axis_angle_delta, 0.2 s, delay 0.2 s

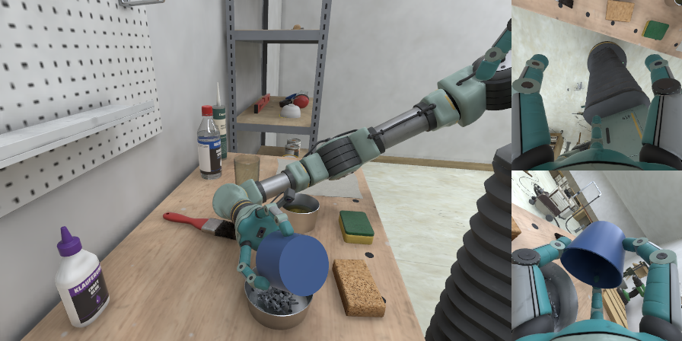R 585 -245 119, 13 98 12, 86 -18 47, 83, tips 0 -50 146, 42 25 146, -43 26 147. L 379 -55 395, 0 0 -100, 0 -100 0, 142, tips 0 82 147, 71 -41 147, -71 -41 147. Camera 808 2 415, -50 -76 -41, -84 55 1

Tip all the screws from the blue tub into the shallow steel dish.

right position: 0.0 0.0 0.3; rotation: 0.98 0.18 0.02 0.7; gripper: 6.9; thumb: 0.0 1.6 -0.2; index: -2.4 -1.4 -0.6; middle: 2.6 -1.6 -0.6
left position: 0.0 0.0 0.0; rotation: -0.79 -0.54 -0.29 0.1
